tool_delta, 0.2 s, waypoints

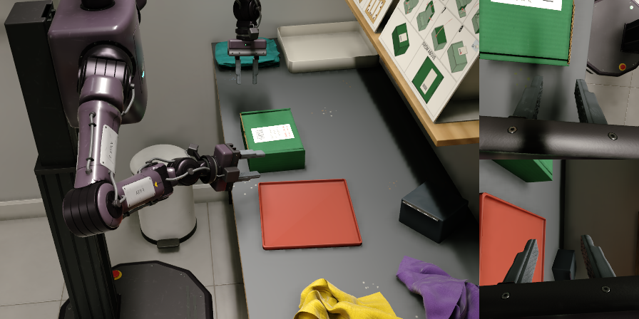R 8 945 1324, 85 26 46, 23 -97 12, 50. L -14 910 1714, -4 94 -35, -99 -9 -11, 38. Base. Camera 1870, -2 57 82, 100 4 0

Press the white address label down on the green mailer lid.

done
